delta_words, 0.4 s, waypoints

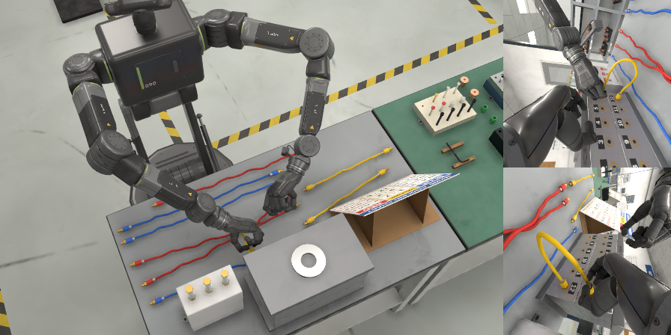R -9 1617 614, 30 71 -64, 91 -1 41, 2, tips 18 34 106, 19 59 108, 7 43 74, -10 41 66, -21 39 60. L 82 1546 696, 13 68 -72, 88 26 41, 12, tips 17 -28 106, 18 -66 107, 7 -43 75, -10 -40 66, -21 -39 59. Base. Camera 1745, -1 87 49, 100 1 0

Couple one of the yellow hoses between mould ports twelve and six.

R right 3 up 1 near 5 close 2t500504500i501492500m500500499r500500500l500500500 L right 0 open 1t500500500i500500500m500500500r500500500l501500499 B500500500
